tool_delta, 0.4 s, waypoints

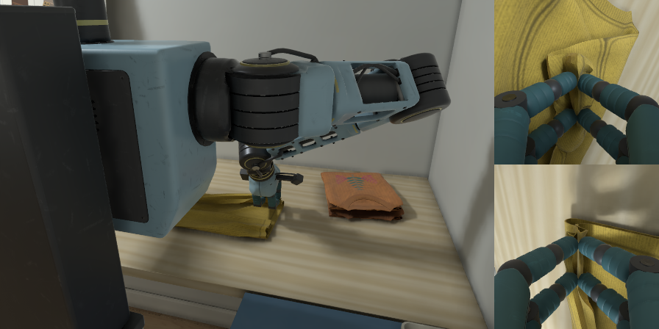R 50 422 813, 18 79 58, -23 61 -76, 0, tips 19 -6 132, 19 9 131, -19 8 131, -19 -6 132. L -242 421 845, -21 83 52, -18 -56 81, 0, tips 17 8 131, 19 -8 131, -19 -7 131, -19 8 131. Base. Camera 465, -1 38 93, 100 2 0

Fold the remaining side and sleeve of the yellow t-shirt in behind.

R500500500t500531478i500458466m500460465r500543462 L489532485505513519500t501469479i500541466m500539466r500460466 B500500500
